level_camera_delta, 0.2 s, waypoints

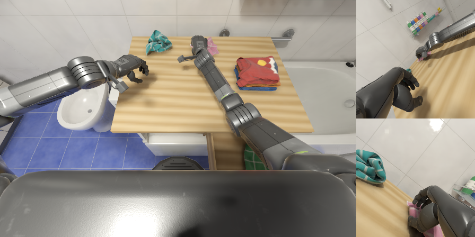R 89 503 672, -3 79 61, -5 -61 79, 32, tips 15 24 124, 21 70 125, 4 70 125, -13 71 122, -28 73 109. L -151 430 401, 20 94 28, -53 34 -78, 24, tips 15 -27 125, 21 -66 126, 4 -66 125, -12 -67 121, -28 -69 109. Base. Head 0 62. Camera 1352, 0 91 43, 100 0 0

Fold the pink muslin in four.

R500502504500500500499t500500500i500500500l500500500 L500500500500500500501t500500500i500500500m500500500l500500500 B500500500
